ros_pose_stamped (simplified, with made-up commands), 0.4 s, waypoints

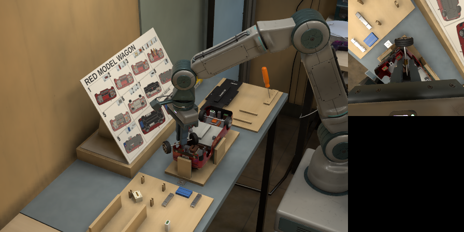R 487 220 118, 3 3 -100, 83 -56 1, 14. Camera -48 1219 983, 40 -72 -57, -88 -48 -2
pose: {position: {x: 0.4873, y: 0.2200, z: 0.1180}, orientation: {x: -0.882, y: -0.471, z: -0.018, w: 0.005}}
gripper: {position: 0.0140}

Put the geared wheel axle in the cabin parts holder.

pose: {position: {x: 0.4879, y: 0.2205, z: 0.1104}, orientation: {x: -0.882, y: -0.470, z: -0.018, w: 0.006}}
